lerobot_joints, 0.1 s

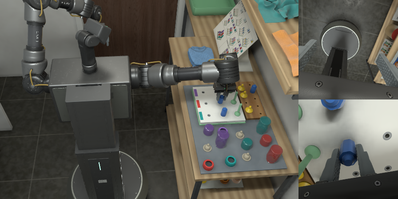R joints 44 124 -77 112 -56 13 85, 128 -685 76, 0 0 -100, 1 100 0, 29. L joints 152 -4 -123 110 -31 46 -149, 387 -9 287, 0 0 -100, 0 -100 0, 110. Torso joints 674. Base. Camera -1014 -150 1458, 64 -7 -76, -9 -100 2
{"right_j1.pos": 43.8, "right_j2.pos": 124.3, "right_j3.pos": -77.0, "right_j4.pos": 111.6, "right_j5.pos": -56.2, "right_j6.pos": 12.7, "right_j7.pos": 84.7, "right_grip.pos": 26, "left_j1.pos": 152.2, "left_j2.pos": -4.0, "left_j3.pos": -122.8, "left_j4.pos": 110.4, "left_j5.pos": -31.1, "left_j6.pos": 46.2, "left_j7.pos": -148.9, "left_grip.pos": 100, "t1.pos": 673.5, "forward.pos": 0.0, "left.pos": 0.0, "turn_left.pos": 0.0}

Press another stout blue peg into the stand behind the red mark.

{"right_j1.pos": 44.3, "right_j2.pos": 123.0, "right_j3.pos": -79.1, "right_j4.pos": 111.0, "right_j5.pos": -54.8, "right_j6.pos": 11.5, "right_j7.pos": 84.6, "right_grip.pos": 0, "left_j1.pos": 152.2, "left_j2.pos": -4.3, "left_j3.pos": -122.8, "left_j4.pos": 110.0, "left_j5.pos": -31.2, "left_j6.pos": 46.4, "left_j7.pos": -148.9, "left_grip.pos": 100, "t1.pos": 673.3, "forward.pos": -0.1, "left.pos": 0.1, "turn_left.pos": 0.0}
